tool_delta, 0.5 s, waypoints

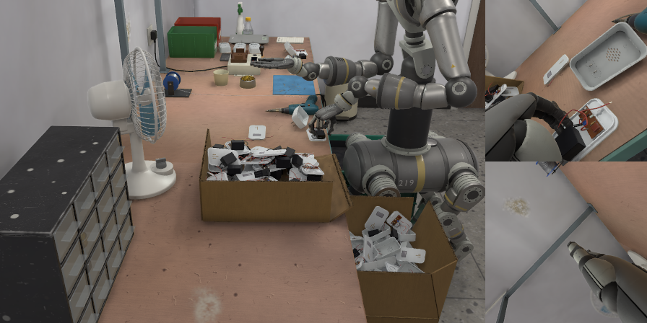R 95 545 1889, -45 -88 -15, -84 47 -27, 25, tips 47 87 62, 22 121 81, 3 129 86, -15 122 82, -33 103 72. L 270 765 1609, -7 100 0, 100 7 3, 40, tips 13 -13 105, 20 -66 105, 5 -65 105, -8 -34 56, -18 -32 50. Camera 1533, 0 48 88, 100 1 0

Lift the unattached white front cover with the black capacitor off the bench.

R500500500500500500499t499501500i500500500m500499500r500500500 L499512504514500503499t500500500i500501500r500500500l500500500
